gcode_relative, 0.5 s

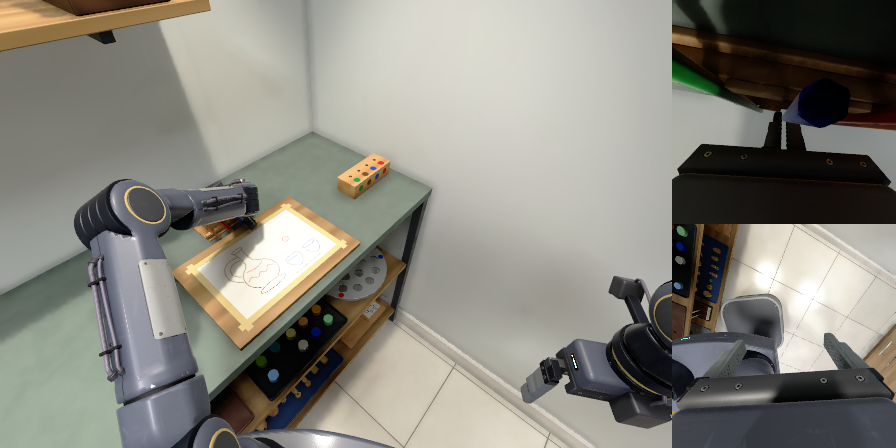R 241 -270 165, 0 0 -100, 0 -100 0, 110. L 663 516 30, 44 76 -48, -88 46 -9, 6. Base. Camera 52 17 627, 69 14 -71, 20 -98 0

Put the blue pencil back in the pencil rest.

T2 G91 G1 X0.2 Y-0.2 Z-3.2 A0.0 B0.0 C0.0 S21.0
